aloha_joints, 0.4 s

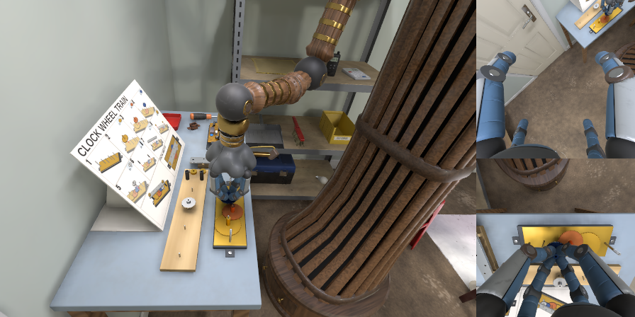R joints 8 10 -40 93 6 -100 6, 547 -10 68, 0 0 -100, 90 44 0, 7, tips 0 -13 178, 13 0 179, -1 14 179, -13 0 179. L joints 101 50 -46 132 84 -115 87, 427 566 582, 49 -16 -86, -27 -96 2, 195, tips 0 110 179, 110 0 179, 0 -110 179, -110 0 179. Torso joints 575. Camera 720 447 575, -31 -73 -61, -94 35 6
[1.758, 0.880, -0.800, 2.308, 1.457, -2.004, 1.510, 1.00, 0.000, 0.110, 0.179, 0.110, 0.000, 0.179, 0.000, -0.110, 0.179, -0.110, 0.000, 0.179, 0.139, 0.173, -0.691, 1.621, 0.108, -1.747, 0.108, 0.03, 0.000, -0.013, 0.178, 0.013, 0.000, 0.179, -0.001, 0.014, 0.179, -0.013, 0.000, 0.179, 0.575]

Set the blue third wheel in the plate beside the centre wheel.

[1.758, 0.880, -0.800, 2.308, 1.458, -2.004, 1.510, 1.00, 0.000, 0.110, 0.179, 0.110, 0.000, 0.179, 0.000, -0.110, 0.179, -0.110, 0.000, 0.179, 0.137, 0.171, -0.690, 1.597, 0.107, -1.723, 0.106, 0.00, 0.000, -0.003, 0.173, 0.000, 0.000, 0.171, 0.000, 0.000, 0.171, 0.001, 0.000, 0.171, 0.575]
